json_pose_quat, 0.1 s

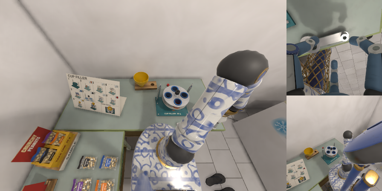R 254 -323 86, 1 -3 -100, -74 -67 2, 74, tips 0 -45 147, 39 22 147, -38 22 147. Base. Camera 12 151 757, 57 1 -82, 1 -100 0
{"arm": {"position": [0.254, -0.323, 0.086], "rotation": [0.015, 0.915, -0.404, 0.010], "gripper": 0.074, "thumb": [0.000, -0.045, 0.147], "index": [0.039, 0.022, 0.147], "middle": [-0.038, 0.022, 0.147]}, "base": [0.000, 0.000, 0.000]}

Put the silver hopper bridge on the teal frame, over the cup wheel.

{"arm": {"position": [0.253, -0.273, 0.084], "rotation": [0.033, 0.955, -0.294, 0.010], "gripper": 0.090, "thumb": [0.000, -0.053, 0.147], "index": [0.046, 0.027, 0.147], "middle": [-0.046, 0.026, 0.147]}}
